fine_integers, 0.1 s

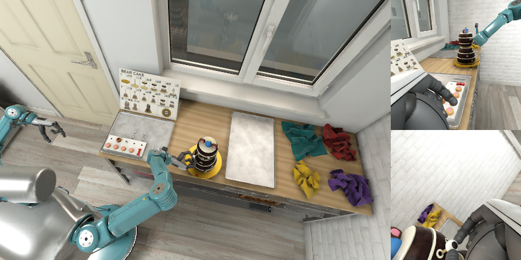R 603 -440 226, 86 -49 -11, -50 -83 -25, 4, tips 18 33 106, 18 59 108, 7 44 67. L 364 293 220, -37 -55 -75, -72 68 -14, 44, tips 15 -6 124, 15 -87 126, 6 -44 75. Base. Camera 195 -552 1263, 47 15 -87, 42 -91 7
60290,-43955,22562,20564,-8403,19675,398,1768,3288,10638,1817,5931,10768,655,4442,6694,36358,29275,21976,9229,-23166,5256,4396,1527,-649,12429,1539,-8694,12552,608,-4396,7450,0,0,0

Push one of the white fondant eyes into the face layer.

60791,-44179,22503,20214,-8493,19798,19,1767,3487,10537,1831,5612,10588,655,4446,6712,36357,29291,21966,9228,-23165,5258,4408,1455,-578,12504,1496,-8704,12469,609,-4405,7450,7,-3,0
